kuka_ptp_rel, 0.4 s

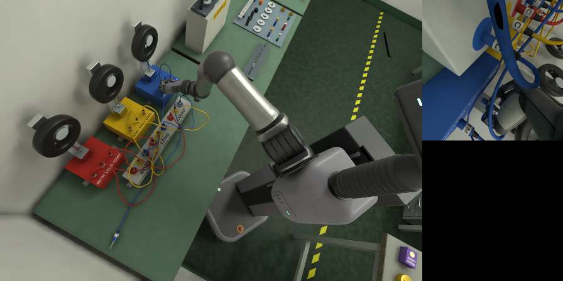R joints 136 65 -57 96 -34 69 -58, 216 -679 97, 6 -93 -37, 100 7 0, 0, tips 14 28 90, 16 45 92, 6 37 53, -9 36 48. Torso joints 814. Base. Camera 428 -128 891, -31 -24 -92, -86 48 17

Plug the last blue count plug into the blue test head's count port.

PTP_REL {A1 -0.05, A2 -0.14, A3 -0.70, A4 -0.84, A5 -2.34, A6 -2.84, A7 4.29}
GRIP(0.0)
SET_thumb({thumb_x 1.1, thumb_y 5.8, thumb_z -2.7})
SET_index({index_x 1.2, index_y -5.6, index_z -2.8})
SET_ring({ring_x 0.0, ring_y 0.0, ring_z 0.9})
